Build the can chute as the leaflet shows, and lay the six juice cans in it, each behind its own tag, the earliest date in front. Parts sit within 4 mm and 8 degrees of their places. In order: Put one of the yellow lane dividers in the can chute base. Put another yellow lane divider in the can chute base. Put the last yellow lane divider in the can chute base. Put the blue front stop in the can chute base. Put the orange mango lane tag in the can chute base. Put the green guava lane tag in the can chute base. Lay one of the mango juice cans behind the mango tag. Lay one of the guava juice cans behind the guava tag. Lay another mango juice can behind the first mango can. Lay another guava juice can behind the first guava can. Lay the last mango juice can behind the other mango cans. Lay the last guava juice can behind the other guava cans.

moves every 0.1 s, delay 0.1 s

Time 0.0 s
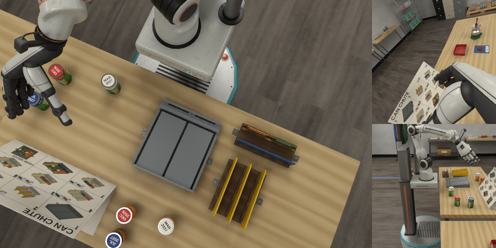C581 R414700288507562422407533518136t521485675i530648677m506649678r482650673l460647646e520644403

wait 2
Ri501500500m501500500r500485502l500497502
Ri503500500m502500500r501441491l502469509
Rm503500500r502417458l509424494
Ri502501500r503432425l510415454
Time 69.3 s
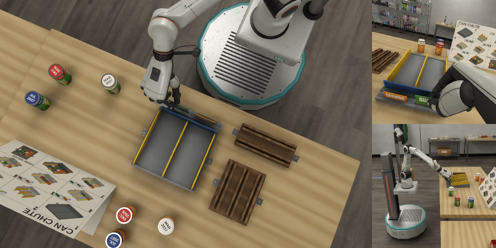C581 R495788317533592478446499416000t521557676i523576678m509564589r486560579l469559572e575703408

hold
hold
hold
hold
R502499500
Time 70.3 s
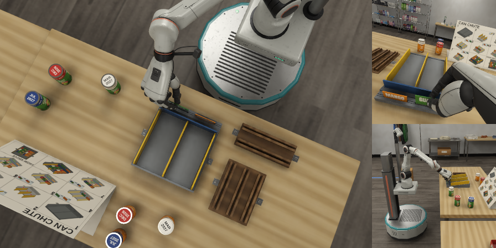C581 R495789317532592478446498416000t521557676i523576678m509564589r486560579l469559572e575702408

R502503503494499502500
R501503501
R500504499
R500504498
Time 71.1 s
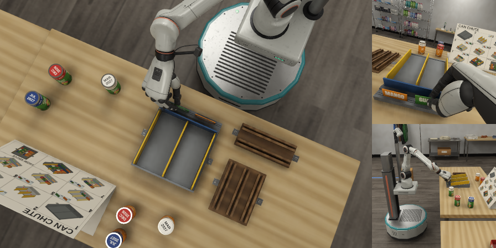C581 R495792316530591472447492415000t521557676i523576678m509564589r486560579l469559572e575702409

R502503500
R502504501
R500504501499500499500
R498505501498500496500
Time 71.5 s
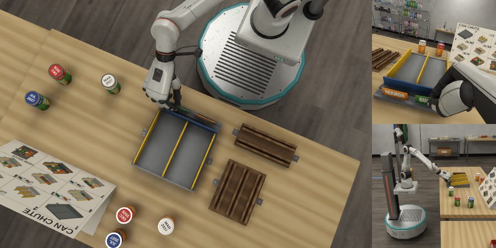C581 R495794316530591472447492415000t521557676i523576678m509564589r486560579l469559572e575703409

R497506502497500493500
R498505502497500493500
R500504501
hold
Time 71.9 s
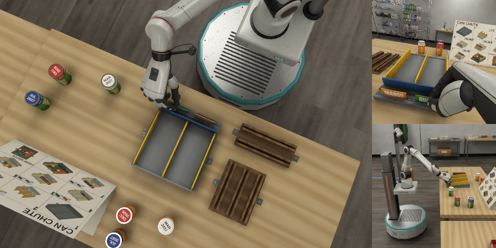C581 R494796317537587469447493416000t522557676i523576678m509564589r486560579l469559572e570704407

R501499500
hold
R501500500
hold
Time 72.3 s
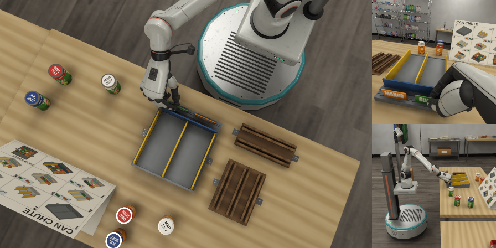C581 R494795317538587469447493416000t522557676i523576678m509564589r486560579l469559572e570704407

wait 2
Rt502508498i501492497
R501499500t500502499i500498499
Rt500499500i500501500
R501499501t500499500i500501500
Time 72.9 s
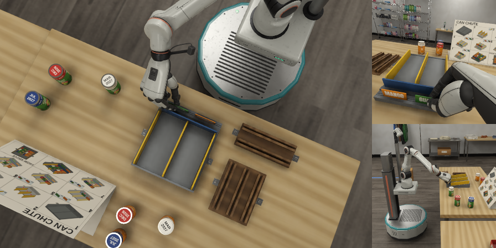C581 R494795317538587469447493416000t521557676i523577678m509564589r486560579l469559572e570704407

Rt500498500i500502500
R501498501t501498500i500502500
R501496500t500494500i499506500m500500503r500499502l500499502
R501494500t500495500m500497506r500499505l500498505
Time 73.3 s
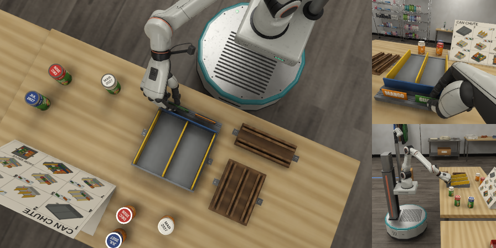C581 R494795317538587469447493416000t521555676i523579678m509564589r486560579l469559572e570704407

R501489501m500498511r500499505l501496506
R500484500m500500507r500498509l501498507
R500481495m499501506l501500505
R499481487r500499507l501501504
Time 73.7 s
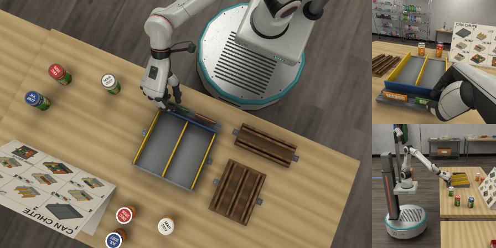C581 R494791317538587469446493416002t521550676i522584679m509562599r486558586l469556579e572703408

R498483475m500500503r500500503l501500502
R496487464m500500503r500500502l500500502
R495490456r500500501l500499502
R495492456m500499502
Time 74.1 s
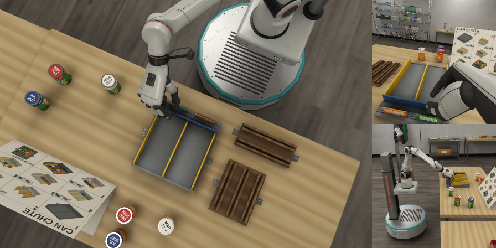C581 R493784306538587469447494416002t521550676i522584679m509563603r486557593l469556583e569704405

R497494467
R498496480l501500500
R499497491
hold
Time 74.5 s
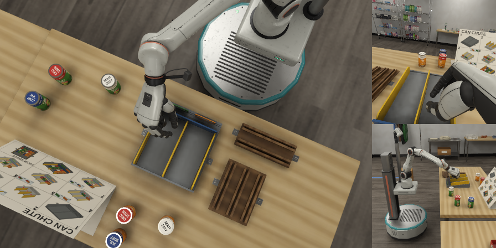C581 R491782292539587470447494415002t521550676i522584679m509562605r486557594l469555585e564708398

hold
hold
hold
hold
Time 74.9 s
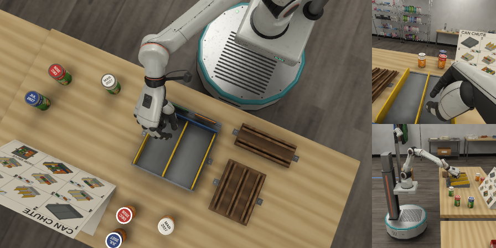C581 R491782291538587469447493416002t521550676i522584679m509562605r486557594l470555584e564708398

hold
Rt500498500i500503500m500500501
Rt499484503i499519503m499501516
Rt499462504i504540504m498515545
